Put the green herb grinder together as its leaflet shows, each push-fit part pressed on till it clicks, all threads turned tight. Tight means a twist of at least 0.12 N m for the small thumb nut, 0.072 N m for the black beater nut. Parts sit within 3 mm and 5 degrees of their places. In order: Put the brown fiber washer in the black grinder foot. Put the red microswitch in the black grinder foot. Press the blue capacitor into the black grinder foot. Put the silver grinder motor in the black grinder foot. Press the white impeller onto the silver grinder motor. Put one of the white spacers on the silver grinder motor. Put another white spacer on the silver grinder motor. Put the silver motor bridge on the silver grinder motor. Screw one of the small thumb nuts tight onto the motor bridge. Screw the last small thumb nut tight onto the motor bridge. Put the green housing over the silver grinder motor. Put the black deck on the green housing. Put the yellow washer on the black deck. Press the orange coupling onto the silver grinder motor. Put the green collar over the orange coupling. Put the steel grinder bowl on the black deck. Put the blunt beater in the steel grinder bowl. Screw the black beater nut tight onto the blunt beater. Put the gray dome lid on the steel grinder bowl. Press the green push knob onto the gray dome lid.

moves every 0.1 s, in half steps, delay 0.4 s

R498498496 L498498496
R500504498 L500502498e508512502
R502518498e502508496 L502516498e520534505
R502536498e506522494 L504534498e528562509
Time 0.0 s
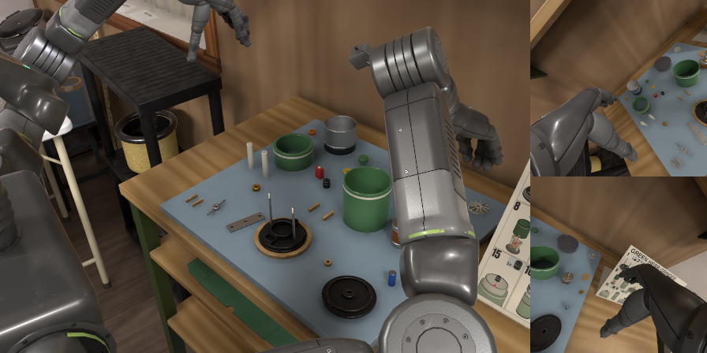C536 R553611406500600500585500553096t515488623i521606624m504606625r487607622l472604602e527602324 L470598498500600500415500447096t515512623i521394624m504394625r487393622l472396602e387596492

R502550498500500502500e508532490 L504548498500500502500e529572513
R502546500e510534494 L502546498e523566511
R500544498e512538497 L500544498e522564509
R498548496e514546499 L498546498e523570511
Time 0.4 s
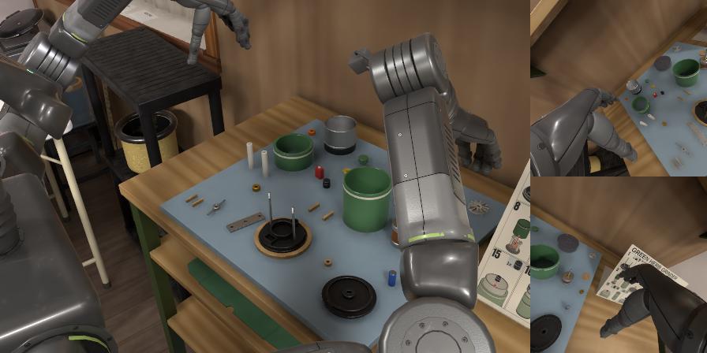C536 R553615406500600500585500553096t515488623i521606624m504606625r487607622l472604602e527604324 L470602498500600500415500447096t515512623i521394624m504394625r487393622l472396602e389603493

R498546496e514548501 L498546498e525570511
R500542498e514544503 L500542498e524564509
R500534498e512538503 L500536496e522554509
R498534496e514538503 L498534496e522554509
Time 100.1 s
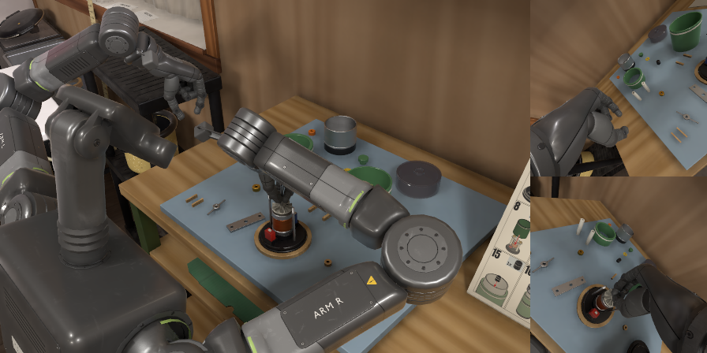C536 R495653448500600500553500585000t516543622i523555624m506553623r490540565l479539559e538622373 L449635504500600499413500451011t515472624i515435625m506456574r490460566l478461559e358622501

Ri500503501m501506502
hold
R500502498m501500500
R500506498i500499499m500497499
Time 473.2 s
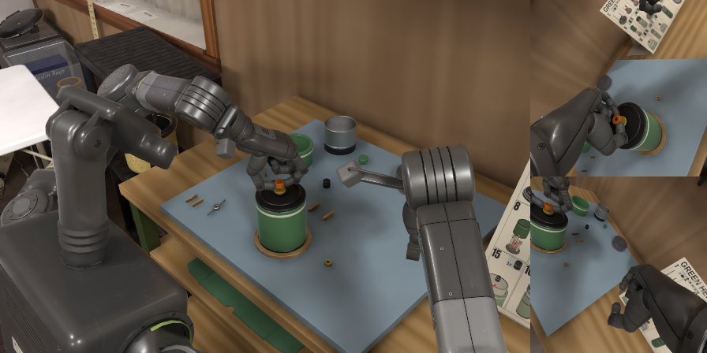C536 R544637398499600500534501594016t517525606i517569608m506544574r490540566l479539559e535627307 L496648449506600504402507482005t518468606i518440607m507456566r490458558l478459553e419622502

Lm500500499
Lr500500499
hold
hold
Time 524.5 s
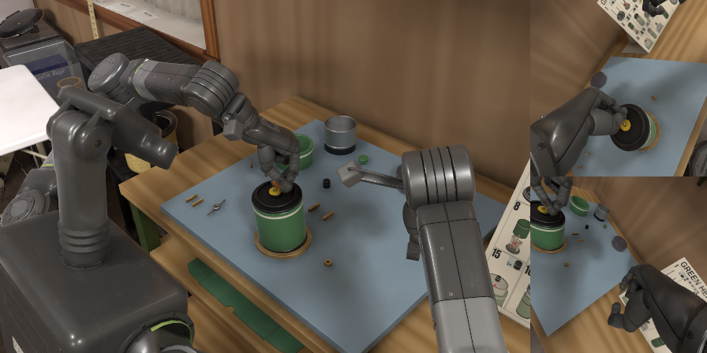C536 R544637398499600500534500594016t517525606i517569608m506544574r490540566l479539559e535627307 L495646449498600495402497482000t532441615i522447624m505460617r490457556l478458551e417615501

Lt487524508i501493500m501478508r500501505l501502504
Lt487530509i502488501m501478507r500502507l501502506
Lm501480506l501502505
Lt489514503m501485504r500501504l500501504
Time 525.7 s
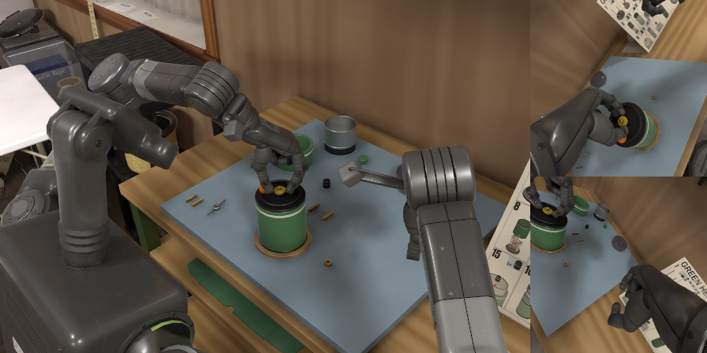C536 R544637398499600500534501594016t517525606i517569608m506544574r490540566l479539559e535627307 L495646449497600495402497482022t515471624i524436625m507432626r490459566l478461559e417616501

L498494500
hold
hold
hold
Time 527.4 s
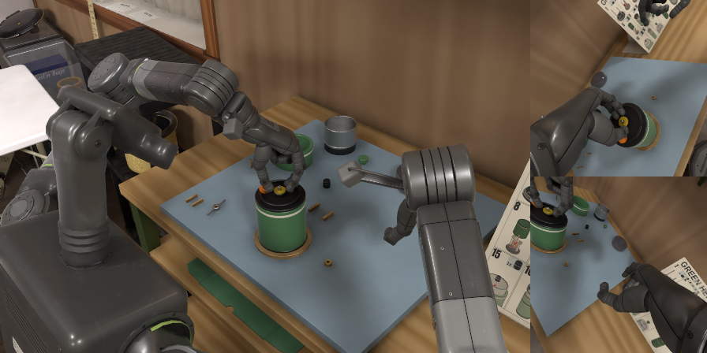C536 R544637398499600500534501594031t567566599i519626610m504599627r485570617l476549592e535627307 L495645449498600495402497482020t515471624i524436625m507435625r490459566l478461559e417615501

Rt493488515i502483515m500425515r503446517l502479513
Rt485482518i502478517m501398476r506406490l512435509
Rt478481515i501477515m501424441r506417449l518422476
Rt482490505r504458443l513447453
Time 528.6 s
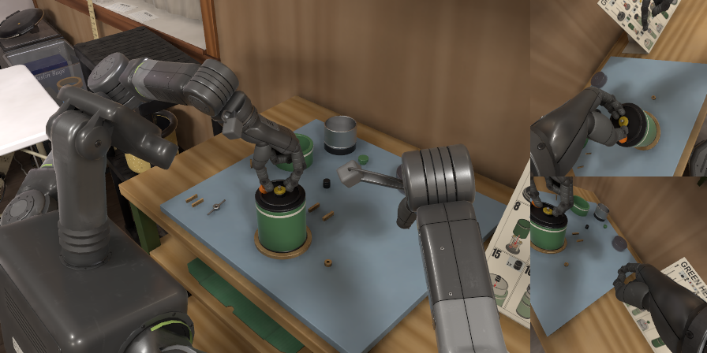C536 R544637398499600500534501594000t533579594i529609621m505540564r490537561l478537556e535627307 L495645449498600495402497482020t515471624i524436625m507435625r490459566l478461559e417615501

L496456500
L498468500
L498484500
hold
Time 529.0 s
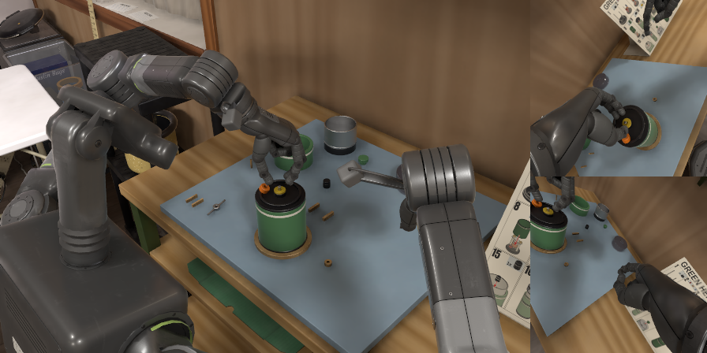C536 R544637398499600500534501594000t533578595i529609621m505540564r490537559l478537554e535627307 L495639449498600495402497482020t515471624i524436625m507435625r490459566l478461559e417612499

hold
hold
hold
hold
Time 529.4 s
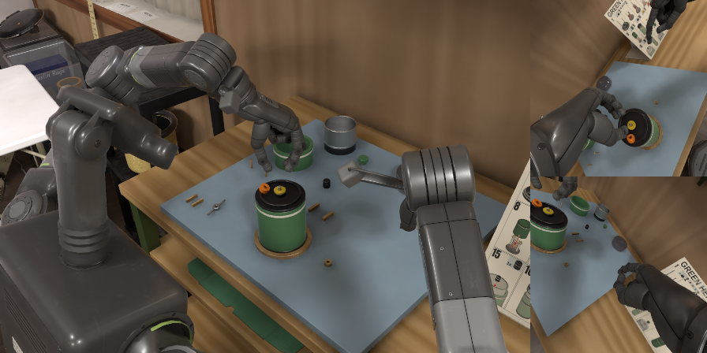C536 R544637398499600500534501594000t533578595i529609621m505540564r490538559l478537554e535627307 L495634448498600495402497482020t515471624i524436625m507435625r490459566l478461559e417610498

hold
Lt500501501i500498501
Lt500510502i499488503m499508494
Lt500524502i497473502m498519477
Lt500534499i495466498m499520461
Lt500531497i493473496m499510461
Lm501501475
Li496495498m501500489
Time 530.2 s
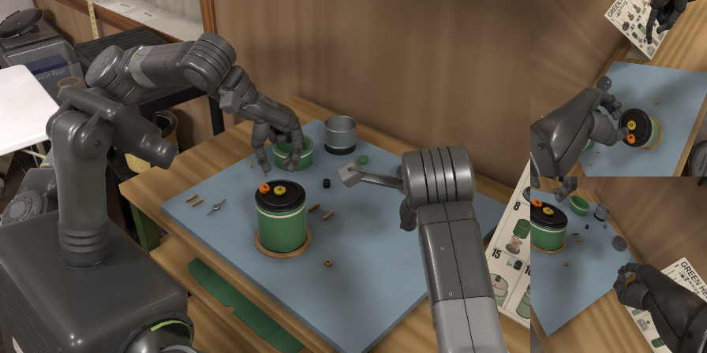C536 R544637398499600500534501594000t533578595i529609621m505540564r490538559l478537554e535627307 L495634449498600495402497482028t515477626i524427628m506441621r490459566l478461559e417610498

Lm501500496
hold
hold
hold
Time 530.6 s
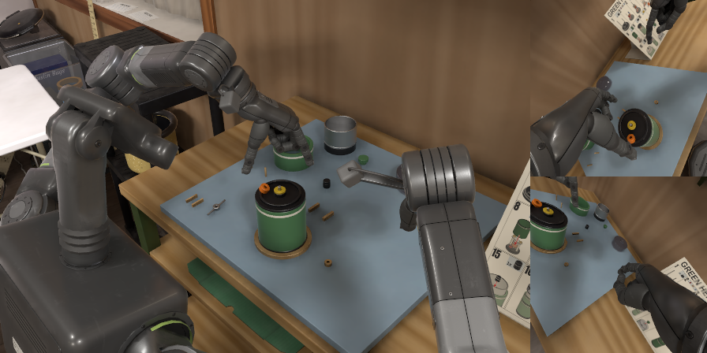C536 R544637398499600500534501594000t533578595i529609621m505540564r490538559l478537554e535627307 L495634449498600495402497482071t515511623i516395624m505456577r490459566l478461559e417610498

hold
L494498502500492500500t500492502i500509502
L492498502502484500500t500486502i500515502e492484496
L492498502502478500500t500485501i500516501
L492498502502476500500t500489500i500512500
L490500502502474500500t500491500i500511500
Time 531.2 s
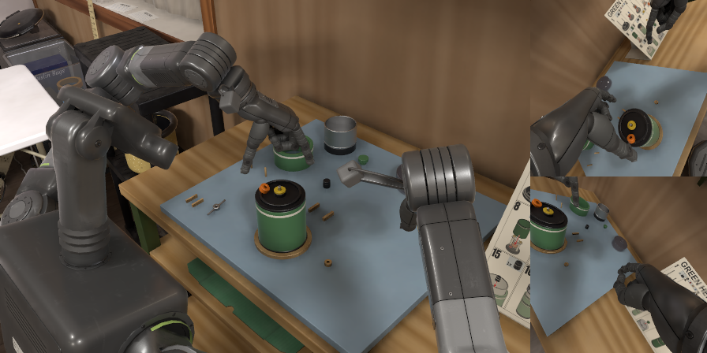C536 R544637398499600500534501594000t533578595i529609621m505540564r490538559l478537554e535627307 L495634449498600495402497481072t515512623i515395624m506456574r490459566l478461559e417610498

L490500502502472500500t500489500i500512500
L490500502502472500500t500489500i500512500
L490500504500474500500t500491500i500512500
L490502504500474500500t500491500i500507500
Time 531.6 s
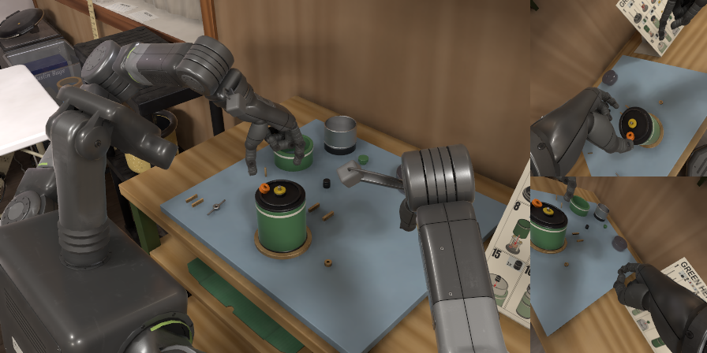C536 R544637398499600500534501594000t533578595i529609621m505540564r490538559l478537554e535627307 L494634449498600496406497466045t515495625i515414625m506456574r490459566l478461559e417607497

L490502504502474500500t500491500i500506500
L490502502502474500500t500500499i500503499
L490504502502474500500t501487497i502517496m500500499r500500499l501500499
L490504502502474500500t500497500i500502500m500500501r500501500l501500500
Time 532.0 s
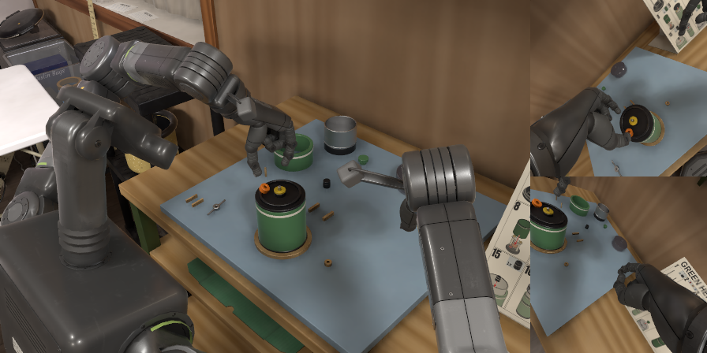C536 R544637398499600500534501594000t533578595i529609621m505540564r490538559l478537554e535627307 L492634450499600496415497447023t515481625i515430626m506457574r490459566l478461559e417603494

L490504502502474500500t500497500m500500501
L490504502502474500500t500493499i500504499m500500499r500500499e505480482
L492504502502474500500t500499500i500497500m500500499r500499500e499470478
L492504502502474500500i499496501e497466474
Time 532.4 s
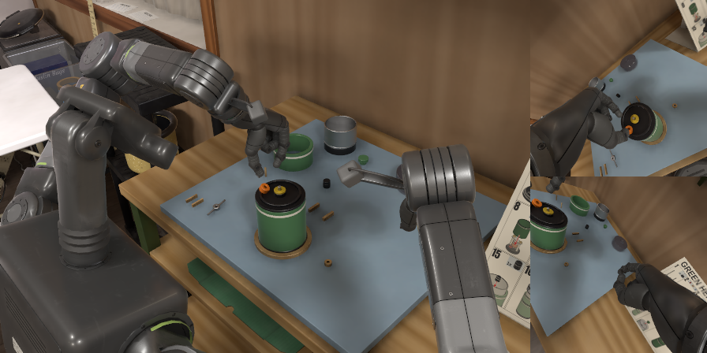C536 R544637398499600500534501594000t533578595i529609621m505540564r490538559l478537554e535627307 L491635450500600497427498432008t516471623i516441624m506457574r490460566l479461559e419600492

L490506502502474500500m500500501r500500501e499472478
L490508504500474500500e505484482
L492506504500476500500e509488484
L494506502502478500500e505482478
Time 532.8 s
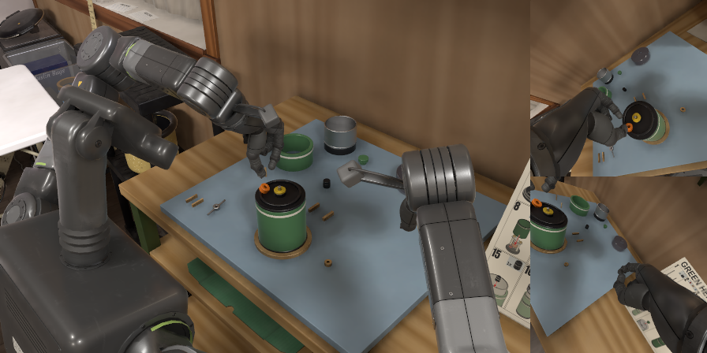C536 R544637398499600500534500594000t533578595i529609621m505540564r490538559l478537554e534627307 L490637450500600498440499420009t515470624i516436625m506456574r490460566l479461559e419595487

L494504500502478500500e501472472
L496508500502476500500
L496506500502476500500
L496512500500484500500
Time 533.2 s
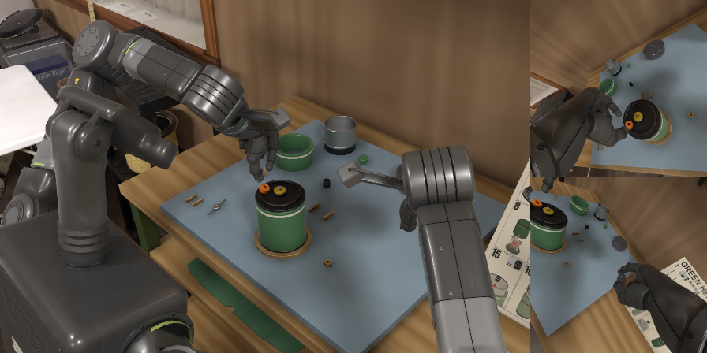C536 R544637398499600500534501594000t533578595i529609621m505540564r490538559l478537554e535627307 L489639451500600499455499411011t515471624i515434626m506457574r490460566l479461559e420591484

L498512500500492500500
hold
hold
hold
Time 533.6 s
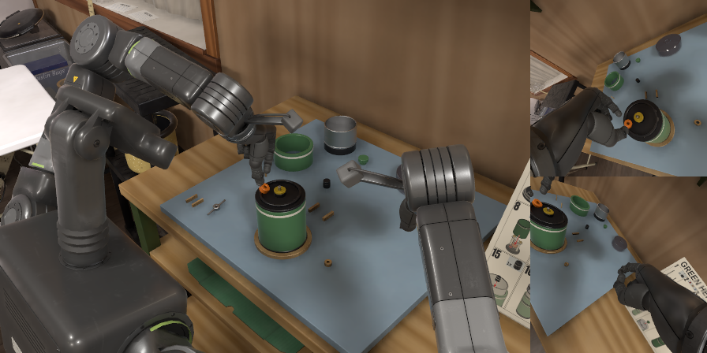C536 R544637398499600500534501594000t533578595i529609621m505540564r490538559l478537554e535627307 L488640451500600500468500405011t515472624i515434626m506457574r490460566l479461559e421589480

hold
hold
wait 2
L498500500
L498504500
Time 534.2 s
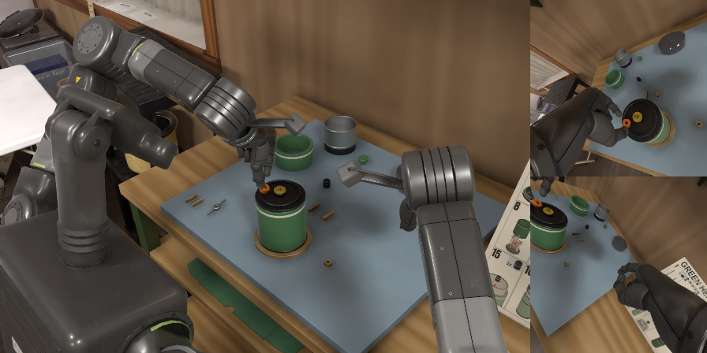C536 R544637398499600500534501594000t533578595i529609621m505540564r490538559l478537554e535627307 L488642451500600500470500405011t515472624i515434626m506457574r490460566l479461559e422589480

L498508500
L498510500
L498510500
L496512500
L496510500
L496506502
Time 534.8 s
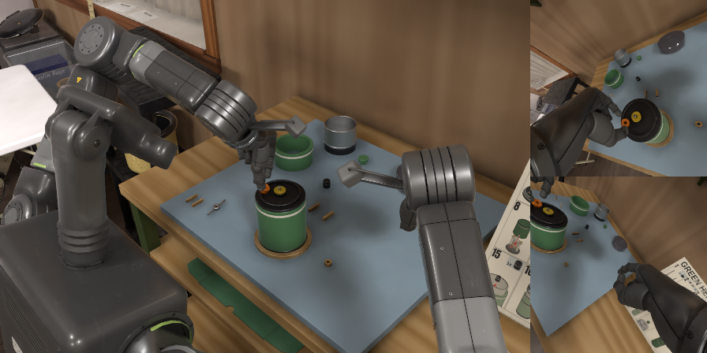C536 R544637398499600500534501594000t533578595i529609621m505540564r490538559l478537554e535627307 L489643451500600500470500405011t515472624i515434626m506457574r490460566l479461559e423590480

L498502502
L498504500
L496504500
L498498500
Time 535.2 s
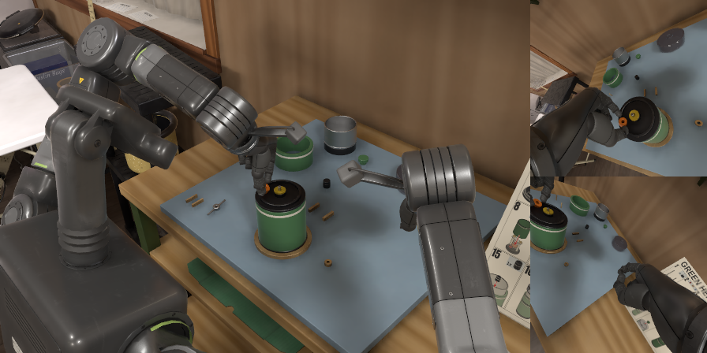C536 R544637398499600500534501594000t533578595i529609621m505540564r490538559l478537554e535627307 L488646451500600500470500405011t515472624i515434626m506457574r490460566l479461559e423590480

hold
L496498500
hold
L496498500
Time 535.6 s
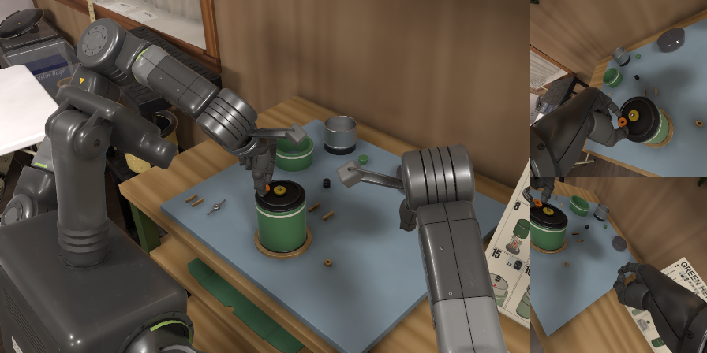C536 R544637398499600500534501594000t533578595i529609621m505540564r490538559l478537554e535627307 L489646451500600500470500405011t515472624i515434626m506456574r490460566l479461559e423590481

hold
Li500502499
Lt500496501i501506500
Lt500496500
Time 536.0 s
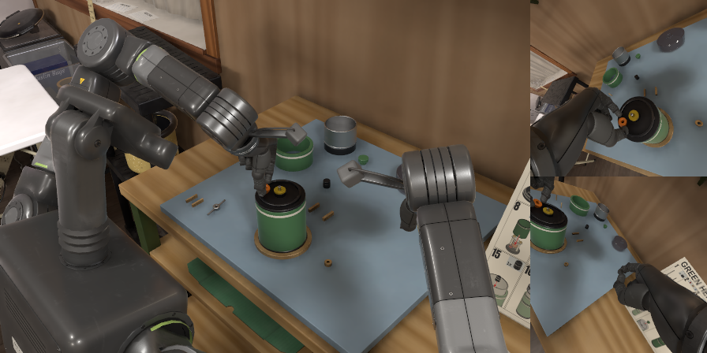C536 R544637398499600500534501594000t533578595i529609621m505540564r490538559l478537554e535627307 L489646451500600500470500405011t515472624i515434626m506456574r490460566l479461559e423590481

Lt500495500
Lt500494500i500504500
Lt500496499i500505499m500500499r500500499
L496500500t500493498i501509497m500500497r500500497l500500498
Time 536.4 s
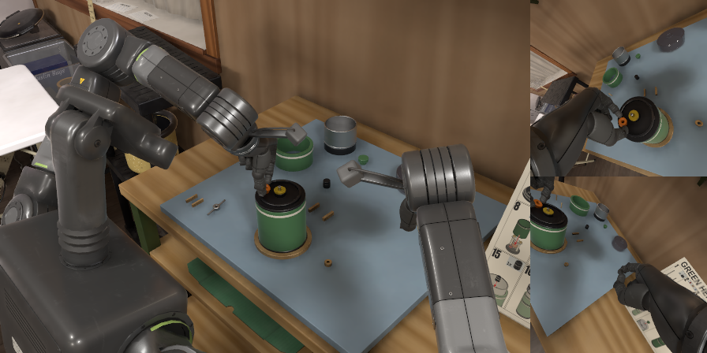C536 R544637398499600500534501594000t533578595i529609621m505540564r490538559l478537554e535627307 L489646451500600500470500405007t515469625i516439626m506457574r490460566l479461559e423591481

Lt501492497i502510496
Lt501490497i502511497m500500497r500500497l501500497
Lt501489497i502509497m500500497r500500497
Lm500500497l501499497
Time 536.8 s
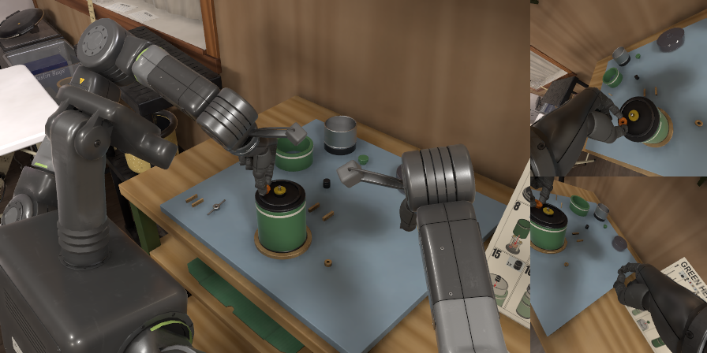C536 R544637398499600500534501594000t533578595i529609621m505540564r490538559l478537554e535627307 L489646451500600500470500405005t515468625i516440626m506456573r490460565l479461559e423590481

Lm500500497r500500497
hold
Lm500500497r499500497l500500498
hold
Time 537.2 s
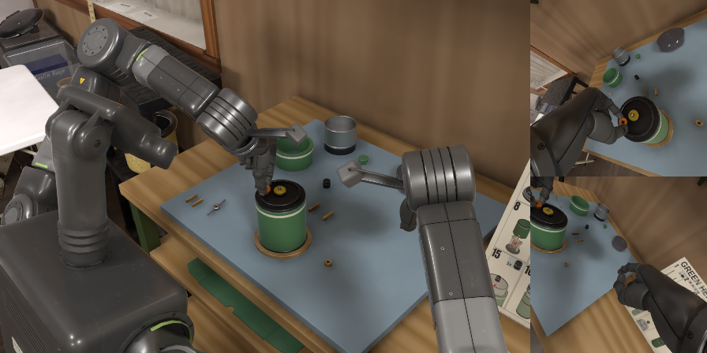C536 R544637398499600500534501594000t533578595i529609621m505540564r490538559l478537554e535627307 L489646451500600500470500405004t515468624i516441625m506456570r491460562l480461556e423591481

Lm500500497r500499498l500500498
hold
hold
Lm500499498r499499499l500499499
hold
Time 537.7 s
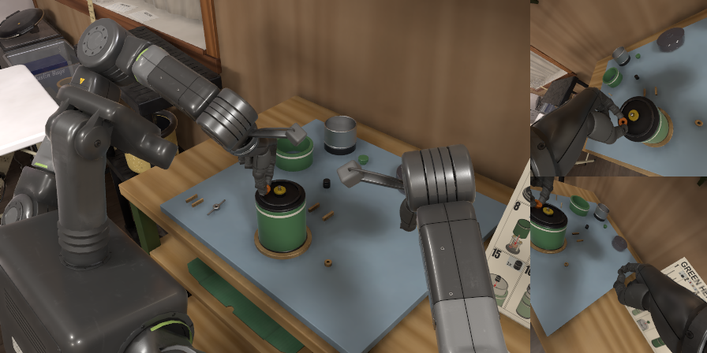C536 R544637398499600500534501594000t533578595i529609621m505540564r490538559l478537554e535627307 L489646451500600500470500405004t516467624i517441625m507456565r490460558l479460552e423591481

L496498500498500496500
L496498500497500486500r500499499l500499500
L496498502493500476500
L496500502491500470500
L496502502492500468500
L498498500500500502500
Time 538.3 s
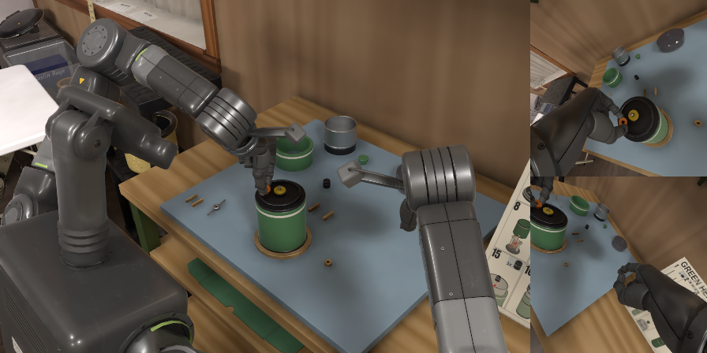C536 R544637398499600500534501594000t533578595i529609621m505540564r490538559l478537554e535627307 L489646451503600499470500405004t516467624i517441625m507455563r490458557l478459551e422591482

hold
hold
hold
hold
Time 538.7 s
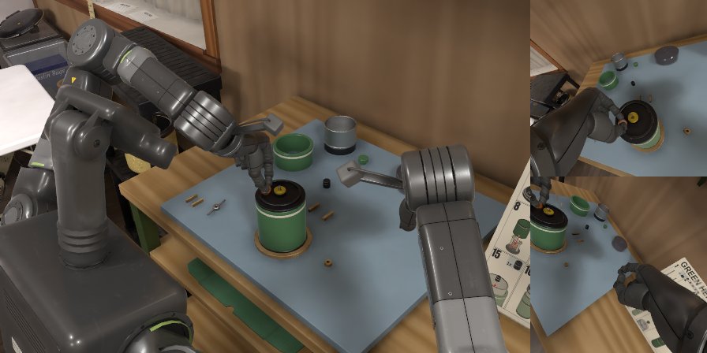C536 R544637398499600500534501594000t533578595i529609621m505540564r490538559l478537554e535627307 L489646451518598495470501405000t516464624i517445624m507455562r490458556l478458551e418592485

hold
hold
Lt501495498i500504499
L496498502t500498500i500501500
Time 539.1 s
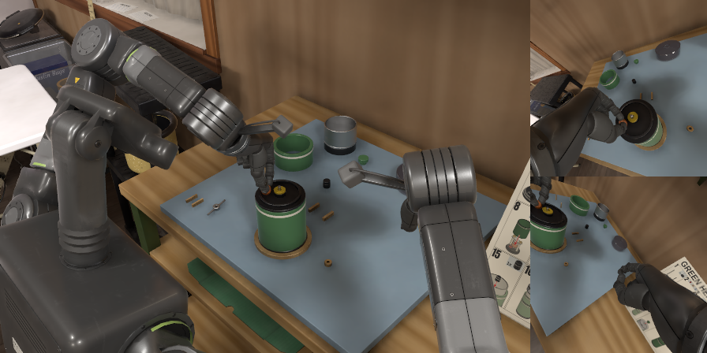C536 R544637398499600500534501594000t533578595i529609621m505540564r490538559l478537554e535627307 L489646451513599496470500405000t515463624i517446624m507455562r490458556l478458551e419592484

L496496502502500504500t500501500i500499500
L496492500504500508500t500502500i500498500
L498490500505500512500t500503500i500497500
L498488498503500514500t500503500i500497500
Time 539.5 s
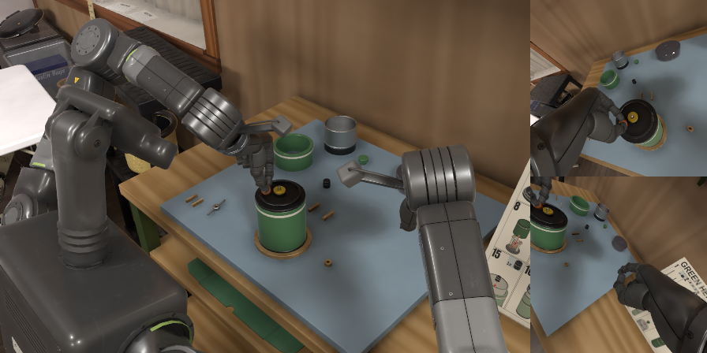C536 R544637398499600500534501594000t533578595i529609621m505540564r490538559l478537554e535627307 L489645451513599496470500405000t516463623i517446624m507455562r490458556l478458551e419592484

L498490500503500512500t499505501i499495501m500500502r500501502l500501502
L498492500504500510500i498494501m500501507r500502506l500501503
Lt499504500i498494501m500500506l501503504
L496496500t500502500m500502505l501501505
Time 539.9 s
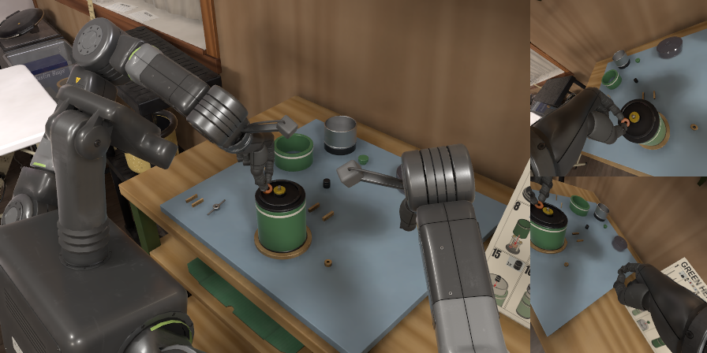C536 R544637398499600500534501594000t533578595i529609621m505540564r490538559l478537554e535627307 L489644451505600499470500404002t516466624i517443624m507455562r490458556l478458551e421591482

L496498500500500500500m500502504r500500502
Lt500501500m500500505r500500502l500500503
L498498500i500499500r500500502
Lm499499502r500500502l500500502
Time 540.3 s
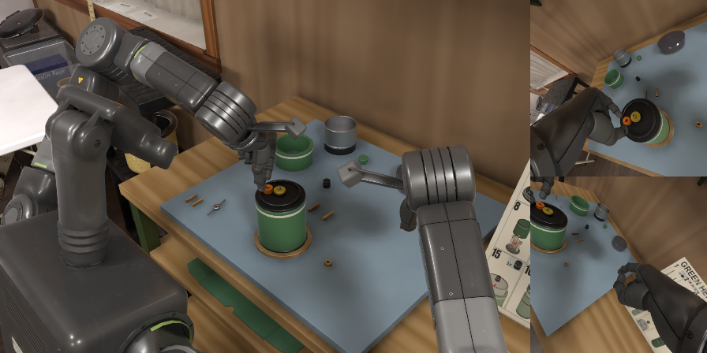C536 R544637398499600500534501594000t533578595i529609621m505540564r490538559l478537554e535627307 L489643451500600500470500405009t515470624i515437625m507456568r490460562l479461555e423590480

Lr500500502
hold
hold
L498500502500502500500
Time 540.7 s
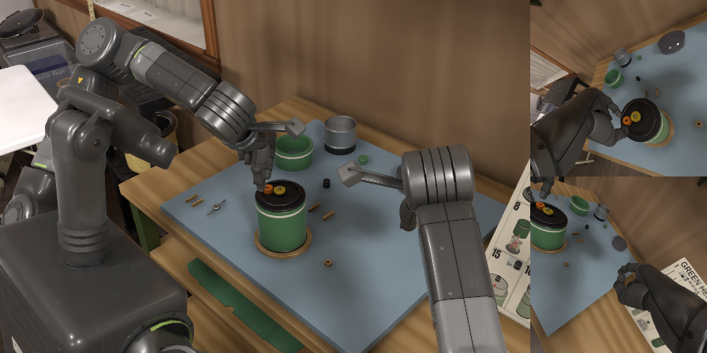C536 R544637398499600500534501594000t533578595i529609621m505540564r490538559l478537554e535627307 L488643451500600500470500405011t515471624i515435625m506457574r490460565l478461559e423590480

L500504502500508500500
L500506502500512500500
L500508502500514500500
L502508502500514500500
L502508502500516500500
L500506500500512498500
